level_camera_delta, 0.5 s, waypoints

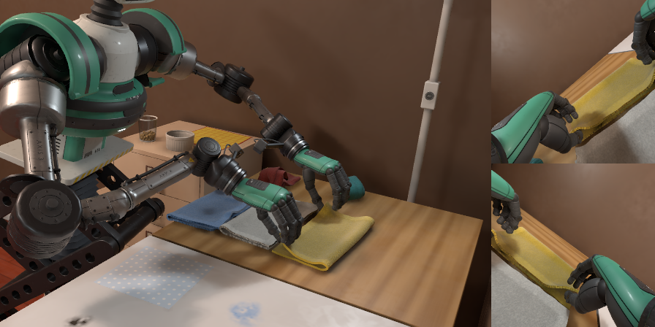R 108 456 901, 39 92 -8, 85 -39 -36, 12, tips 15 34 124, 21 61 125, 4 61 125, -13 60 121, -27 62 109. L 220 458 1069, 30 92 -24, -72 39 57, 23, tips 15 -28 124, 21 -66 125, 4 -66 125, -13 -66 122, -28 -68 109. Base. Camera 670, 2 33 94, 100 -7 0

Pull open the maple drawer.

R486485505499500509518t500488501i500510501m500511500r500511500l500512500 L489485511506500506516t500510500i500491500m500490500r500490500l500490500 B500500500
